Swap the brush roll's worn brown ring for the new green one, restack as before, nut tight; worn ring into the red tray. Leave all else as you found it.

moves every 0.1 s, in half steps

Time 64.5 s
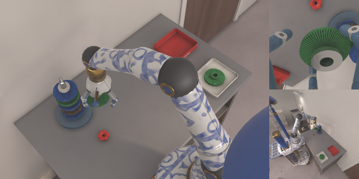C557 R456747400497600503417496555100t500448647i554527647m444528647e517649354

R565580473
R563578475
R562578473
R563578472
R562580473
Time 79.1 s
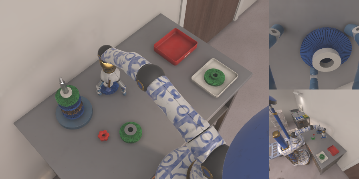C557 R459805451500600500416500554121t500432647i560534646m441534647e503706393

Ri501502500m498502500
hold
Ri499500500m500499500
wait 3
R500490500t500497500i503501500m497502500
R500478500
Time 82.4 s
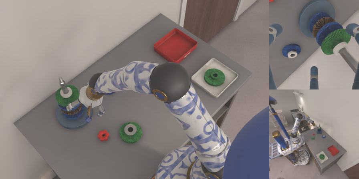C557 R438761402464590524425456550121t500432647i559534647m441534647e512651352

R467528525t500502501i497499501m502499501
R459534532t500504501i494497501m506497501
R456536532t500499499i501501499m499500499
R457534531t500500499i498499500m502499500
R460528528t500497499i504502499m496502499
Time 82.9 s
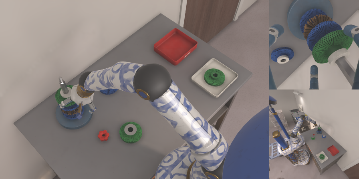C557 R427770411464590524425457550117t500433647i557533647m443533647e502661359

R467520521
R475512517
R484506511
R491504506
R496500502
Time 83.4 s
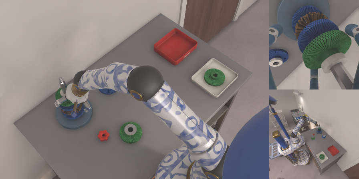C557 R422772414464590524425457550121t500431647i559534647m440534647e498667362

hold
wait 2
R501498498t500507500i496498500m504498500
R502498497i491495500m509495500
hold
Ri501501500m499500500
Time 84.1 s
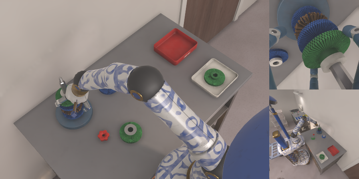C557 R422772414464590524425456550111t500438647i556532647m444532647e498667361

R500500500
R500500500m499501500
Rt500502500
hold
Rt500503500
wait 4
Rt500497500i498499500m502499500
Rt500501500i493496501m507496501
Rt500501500i496498500m504498500
Rt500498500i499499500m502499500
Rt500501500i494497500m506497500
Rt500505500i489494501m511494501
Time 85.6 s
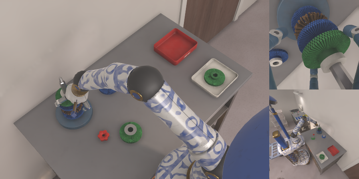C557 R422772414464590524425456550110t500440647i556532647m445531647e498667361

Rt500508500i487493501m513493501
hold
hold
R501496498
R502490501500498500500
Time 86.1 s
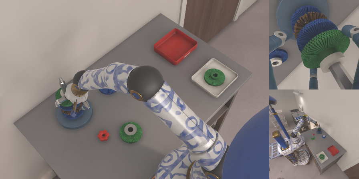C557 R422772414464590524425456550102t500448647i555530647m445529647e498667361

R502470501500496500500
R502450501498496499500
R502442501496498492500
R502446501491500486500
R500454500487500478500
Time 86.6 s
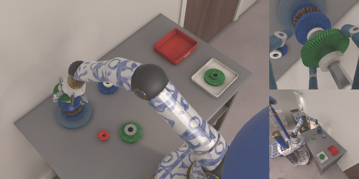C557 R422761414468593520422462550101t500448647i555529647m446528647e500664361

R499464502483500473500
R498474503481500469500
R498478503479500467500
R496480502478500469500
R497482500481500471500
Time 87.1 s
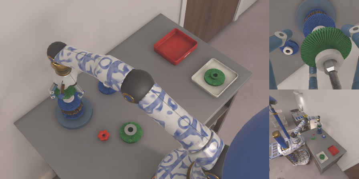C557 R422754414492600505416491553101t500448647i555529647m446527647e491679367

R500484500490500483500
R503486500498500496500
R504482498506500509500
R504478498511500518500
R505472496513500519500
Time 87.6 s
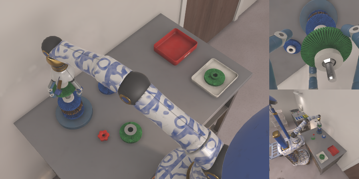C557 R422749414496600503415495553101t500448647i555528647m446527647e491679367

R504466498511500516500
R503458500506500509500
R501452498
R501450498
R500452500
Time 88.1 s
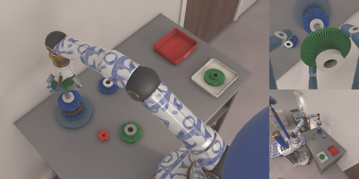C557 R422739414489599507416486553100t500448647i555528647m446527647e496670363

R500462500
R500474500
R500486500
hold
hold
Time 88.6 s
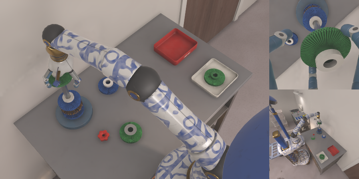C557 R422732414488599507416486553100t500448647i555528647m446527647e496670363

R503500492
R507500478
R511500451
R515500429502500501500
R520502415
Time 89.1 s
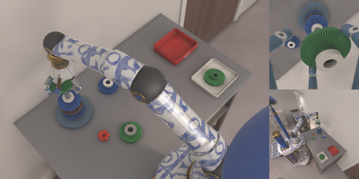C557 R424733405488599508416486553100t500448647i555528647m446527647e500662357

R521512411
R518534421499500502500
R515558439
R512582454
R510596460
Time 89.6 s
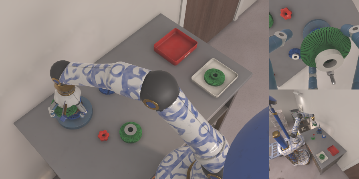C557 R428745386487599508416485553100t500448647i555528647m446527647e505654348

R509602464
R509602467
R509604467
R508602469
R507600470
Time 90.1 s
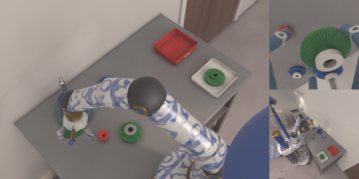C557 R431773377488599508416485553100t500448647i555528647m446527647e497661347

R507598473
R505588479
R504578488
R504568495500500500500
R501560498498500496500
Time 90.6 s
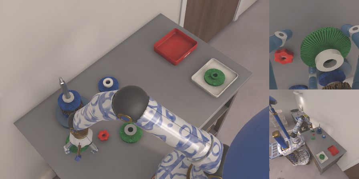C557 R432796372488599508416485553100t500448647i555528647m446527647e487672349

R500544500495500494500
R499530502493500490500
R499520502492500487500
R497514500492500487500
R499508502494500491500
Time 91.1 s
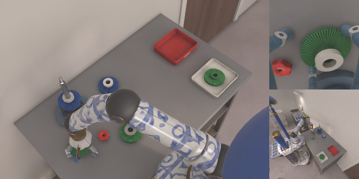C557 R432805372498600502416497553100t500448647i555528647m446527647e483681352

R500504503496500495500
hold
hold
hold
Rt500498501i490498501m509498501
Rt500492501i496501501m503502501
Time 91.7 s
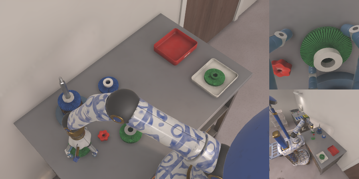C557 R432805373500600500415500553101t500447647i555528647m446526647e482682353

Rt500486500i502505500m496506500
Rt500486499i504506499m494507499
R500502500t500490499i504507499m494508499
Ri504506499
Ri503505500m499502500
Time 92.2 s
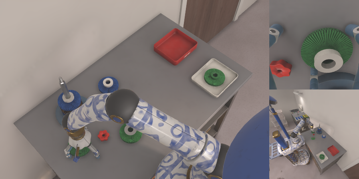C557 R432805372500600500415500553123t500431647i560535646m440535647e482682353

hold
Ri501501500
Ri500499500
Ri499498500
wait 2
R500490500t500497500i502500500m498501500
R500478500
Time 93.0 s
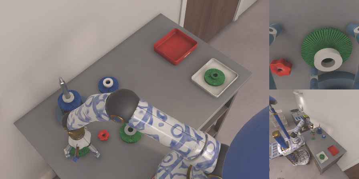C557 R432804372500600500416500553126t500429647i561535646m439536647e482682353

R502456501
R500438503
R503426512502500504500
R508426523506500509500
R514432545510500517500
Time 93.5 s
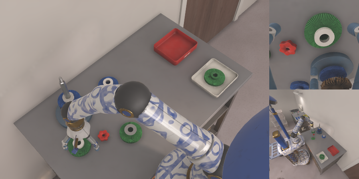C557 R432789375496600502416496553128t500428647i563536646m438536647e489670352

R521442563515502523500
R524446575519504529500
R526448576519504529500
R524450572520502527500
R521456565518502526500
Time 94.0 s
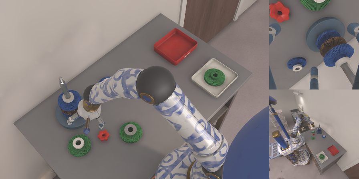C557 R438773396470593520422464552128t500428647i563536646m438536647e504657354

R516468546511502518500
R509482529507500510500
R503492512
R500498503502500501500
hold
R500500500
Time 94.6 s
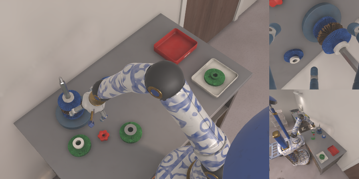C557 R440769402464590524425456550128t500428647i563536646m438536647e509654355

R500500500t500503500i497499500m502499500
R496502502t500505500i495498501m504498501
R490508507t500508501i490495502m508495502
R478520516t500500501i498499500m501499500
R466528522t500502501i495497501m504497501
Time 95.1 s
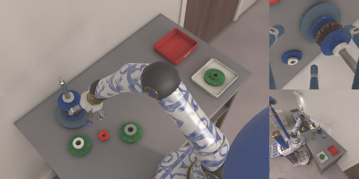C557 R437771403464590524425456550115t500434647i556532648m443533648e507657357

R459534529t500497499i504502499m497502499
R455536531
R457532531
R460528528
R469520522
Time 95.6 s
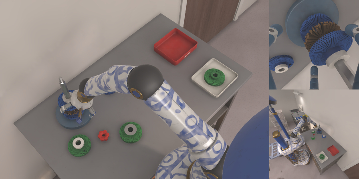C557 R425781412464590524425457550122t500431646i559534647m441535647e498668363

R475514517
R484506511
R491502506
hold
hold
hold
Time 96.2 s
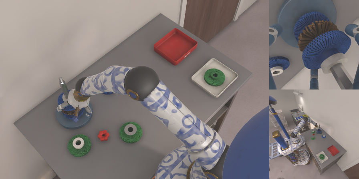C557 R422782414464590524425456550122t500431646i559534647m441535647e495672365

R501496498t500508500i495497500m504498499
R501494498i491495500m508495499
R501496498i496498500m509495500
R501500498t500501500i500501500m500500501
R501502498i501501500m499501500
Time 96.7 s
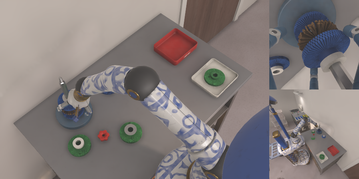C557 R422782414464590524425456550111t500438646i556532646m444532646e496672365

R498500499t500501500
Rt500503500
R500500500t500504500
Rt500499500i498499500m503499500
Rt500502500i493496501m508496501
Rt500505500i488493501m513493501
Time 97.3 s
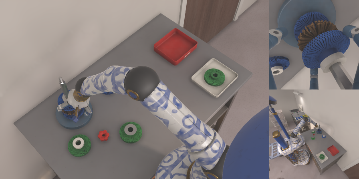C557 R422782413464590524425456550109t500441646i555532647m444532646e496672365

Rt500508500i487492501m514492501
Rm513493501
hold
hold
R503498500
R502490501500496500500
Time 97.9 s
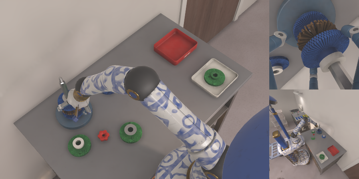C557 R422781414464590524425456550102t500448647i555529647m445530647e496672365

R502472501
R502452501500496500500
R503434500
R501426498
R501424498498500496500
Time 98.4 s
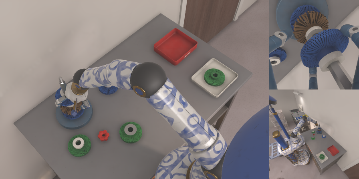C557 R422769414463590523424456548101t500448647i555528647m445528647e501666363

R500430500494498491500
R499446502487498481500
R499460502483500473500
R496472502481500469500
R496478502479500467500
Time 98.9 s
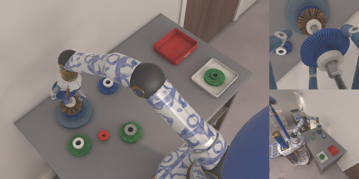C557 R422756414481597512417477551100t500448647i554527647m445527647e498669365

R498480503479500467500
R498482503481500469500
R500484500488500479500
R501486498
R503482500505500506500
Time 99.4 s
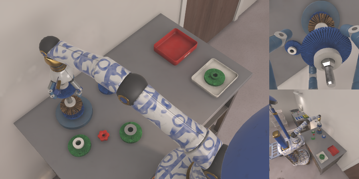C557 R421751414502600499415502553100t500448647i554527647m445528647e488687370

R504478498510498517500
R505472496513498519500
R504468498510500517500
R503460500506500509500
R503452500502500504500
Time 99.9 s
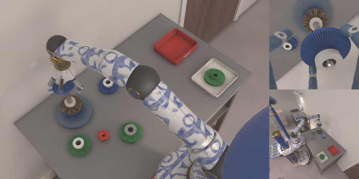C557 R422744414489599507415487552100t500448647i554527647m445527647e496671365

R501448498
R500450500
R500460500
R499474502
R500486500
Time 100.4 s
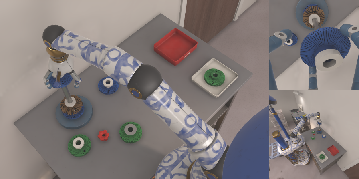C557 R422733414488599507415486552100t500448647i554527647m446527647e497670365

hold
hold
hold
R510498503
R524498505
R548500508502500501500
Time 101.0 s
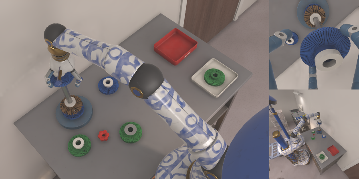C557 R424732414488599507415486552100t500448647i554527647m446527647e499668364

R572500511
R588502512
R591512515499500502500
R579536514
R564560510500500500500
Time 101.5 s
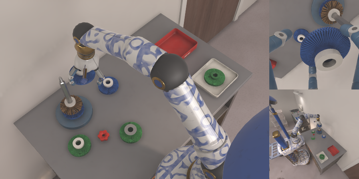C557 R445736418486599508416484551100t500448647i554527647m446527647e514655362

R547582507
R538596506
R534602505
R534602505
R534604505
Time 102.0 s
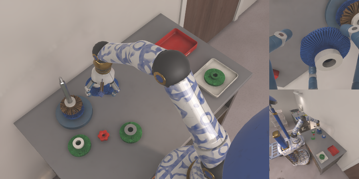C557 R455762420487599508416485551100t500448647i555527647m446527647e514658367

R534604505
R531600505
R528596503
R519590501
R512580501
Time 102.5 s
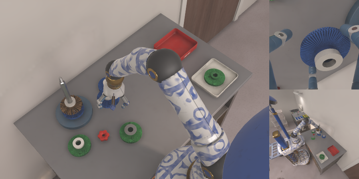C557 R463788421487599508416485552100t500448647i555526647m446527647e510668376

R504568501500500500500
R503558500498500496500
R500544500496500492500
R497530500494500488500
R499518502492500487500
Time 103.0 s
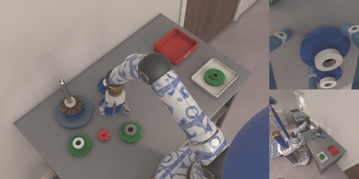C557 R463802421491599505415490552100t500448647i555527647m446527647e505678381

R500512500492500487500
R500508500494500491500
R500504500498500493500
hold
hold
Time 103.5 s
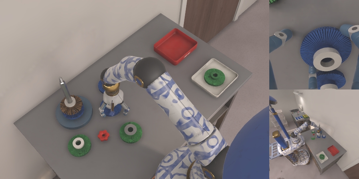C557 R463805421500600500415500552100t500448647i555527647m446527647e501682381

Rt500499501m511497501
Rt500496501i493500501m507500501
Rt500489500i500504500m500504500
Rt500485500i505507500m495507500
Rt500487499i505507499m495507499
Ri505507499m495506499
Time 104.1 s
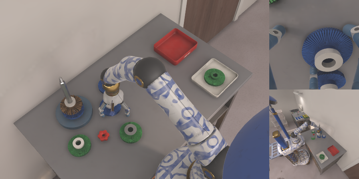C557 R464805421500600500415500552114t500435647i557531647m443531647e501682381

Ri502503499m498502499
R500500500
Ri500499500
hold
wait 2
R500492500t500498500i502501500m498501500
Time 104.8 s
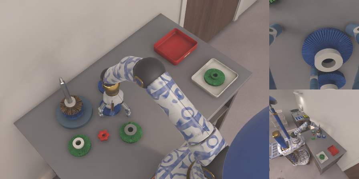C557 R463805421500600500415500552123t500431646i560534646m440535646e501682381

R500480500t500497500
R500456500
R497438498t500499500i501501500
R490432490502502504500
R479436482504502511500
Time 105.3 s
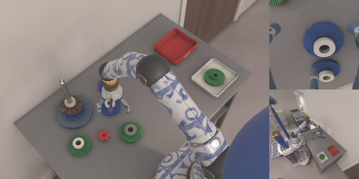C557 R463795421500600501415499552127t500428646i562536646m438535646e504674377

R464448468510502517500
R450462456515502523500
R440470446519502529500
R439474445519502531500
R442476447519502529500
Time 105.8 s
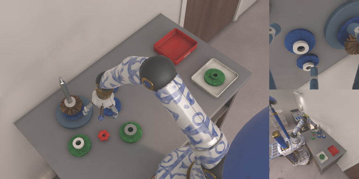C557 R449783409477596515419472552128t500428646i562536646m438535646e506662366

R447478454517502525500
R462484464511502518500
R478490479506502512500
R492498491
hold
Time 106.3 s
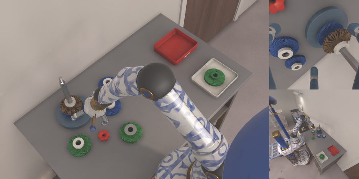C557 R440779401464590524425457550128t500428646i562536646m438535646e504659358

hold
hold
R495502504t500503501i497498501m503498501
R488508509t500507501i492495502m508495502
R478518516t500502501i498499501m503499501
R468528523t500504500i495497501m506497501
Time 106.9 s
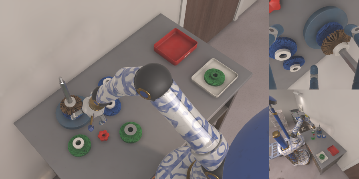C557 R437781403464590524425457550117t500433647i558533648m443533648e502662359

R459534529t500498499i502501499m497502499
R455536534502500501500t500501500i498499500m501499500
R457532531t500498500i503502499m496502499
R461526526t500499500
R467520521
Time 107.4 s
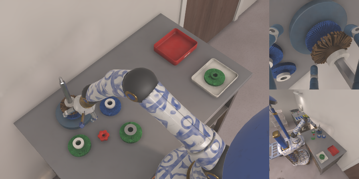C557 R427789410464590524425457550119t500432647i558534647m442533647e494674364

R475514517
R483506513
R491502508
R496500502
hold
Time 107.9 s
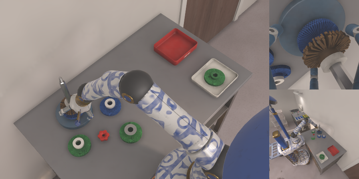C557 R422792414464590525425456550122t500431647i560535647m441534647e492678366

hold
hold
R503498500t500506500i496497500m505497500
Ri491495500m509495500
R501500498i491495500
Ri500501500m499500500
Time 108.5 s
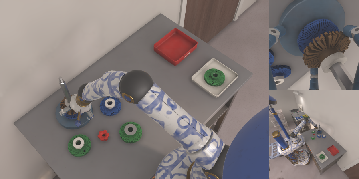C557 R422792414464590525425456550111t500437647i556532646m445531646e492678366

Rm499501500
Rt500501500i501501500
Rt500503500
Rt500503500
Rt500503500
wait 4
Rt500497500i498499501m502499501
Rt500501500i493496501m507496501
Rt500505500i488493501m512493501
Rt500508500i487493501m513493501
